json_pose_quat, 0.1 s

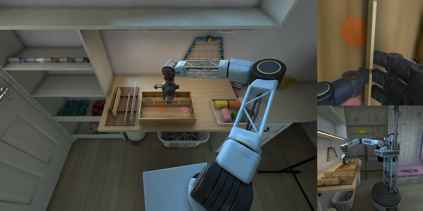R 693 23 74, -3 0 -100, 99 -14 -3, 0, tips 0 -12 175, 30 9 177, 0 9 177, -30 9 177. Base. Camera 15 193 884, 62 -9 -78, -14 -99 0
{"arm": {"position": [0.693, 0.023, 0.074], "rotation": [0.011, -0.755, -0.655, 0.011], "gripper": 0.000, "thumb": [0.000, -0.012, 0.175], "index": [0.030, 0.009, 0.177], "middle": [0.000, 0.009, 0.177], "ring": [-0.030, 0.009, 0.177]}, "base": [0.000, 0.000, 0.000]}

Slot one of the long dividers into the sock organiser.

{"arm": {"position": [0.694, 0.022, 0.074], "rotation": [0.011, -0.755, -0.655, 0.010], "thumb": [0.000, 0.013, 0.161], "index": [0.030, -0.004, 0.171], "middle": [0.000, -0.004, 0.171], "ring": [-0.030, -0.004, 0.171]}}
